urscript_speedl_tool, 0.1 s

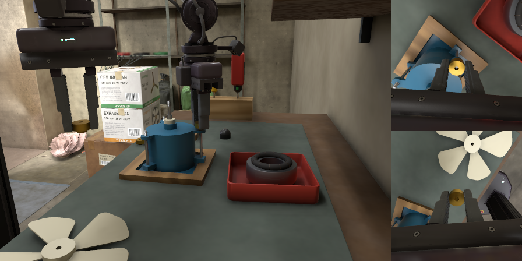R -160 105 413, 1 100 0, -95 0 -31, 22. L 6 166 622, 0 100 0, 37 0 -93, 23. Base. Camera 1131, -1 29 96, 100 3 0

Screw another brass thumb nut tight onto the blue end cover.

speedl(in_tool([0.000, 0.000, 0.000, 0.00, 0.00, 0.00]), a=5) # right
rq_move(255) # right
speedl(in_tool([0.001, -0.004, 0.001, 0.01, -0.02, 0.05]), a=5) # left
rq_move(178) # left
set_base([0.000, 0.000, 0.00])
